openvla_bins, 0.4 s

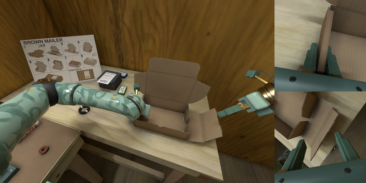R 339 81 421, -44 53 73, 84 -4 54, 58. L 17 89 573, 16 18 97, 95 22 -20, 14. Base. Head 16 42. Camera 480, 0 -74 -67

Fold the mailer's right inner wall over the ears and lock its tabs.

141 133 128 116 144 182 134 128 128 128 128 128 128 32 128 128 128 128 128
